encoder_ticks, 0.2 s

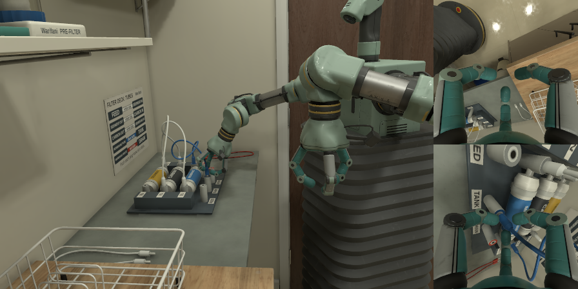R joints 65 45 -76 123 89 -129 156, 507 -256 95, 44 -26 -86, 64 -58 50, 25, tips 0 -21 133, 18 10 133, -18 11 133. L joints 94 70 -75 113 -132 136 65, 405 385 253, -1 -1 -100, 31 95 -1, 32, tips 0 24 133, 21 -13 132, -21 -13 133. Torso joints 443. Base. Camera 777 1004 552, -23 -93 -27, -96 26 -6
2793,2563,1184,3443,3060,586,3827,25,0,-21,133,18,10,133,-18,11,133,3115,2845,1199,3333,550,3592,2792,32,0,24,133,21,-13,132,-21,-13,133,443,0,0,2048

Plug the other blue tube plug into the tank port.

2817,2566,1242,3351,3210,630,3717,25,0,-21,133,18,9,133,-18,11,133,3113,2845,1200,3334,551,3591,2794,32,0,24,133,21,-12,132,-21,-12,133,444,0,0,2048
